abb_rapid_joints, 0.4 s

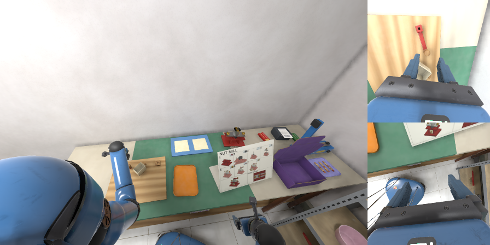R joints 0 -33 142 0 -85 156, 318 -215 1039, 41 0 -91, 38 -91 17, 94. L joints 44 10 97 -5 -92 -120, 410 558 991, 13 24 -96, 96 22 18, 46. Torso joints 832. Base. Camera 109 26 1764, 70 23 -67, 31 -95 0
T_ROB_R: MoveAbsJ [-0.3,-32.7,142.3,-0.4,-85.5,155.6], vmax, fine, tool0;
T_ROB_R: g_MoveTo 94.0;
T_ROB_L: MoveAbsJ [43.7,10.5,96.9,-5.0,-92.2,-120.4], vmax, fine, tool0;
T_ROB_L: g_MoveTo 45.7;
Set_torso [832.1];
Set_base [0.0,0.0,0.0];

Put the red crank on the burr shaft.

T_ROB_R: MoveAbsJ [-0.4,-32.7,142.3,-0.4,-85.5,155.7], vmax, fine, tool0;
T_ROB_L: MoveAbsJ [47.2,17.7,80.5,-11.1,-91.2,-107.9], vmax, fine, tool0;
Set_base [-0.1,0.0,0.0];
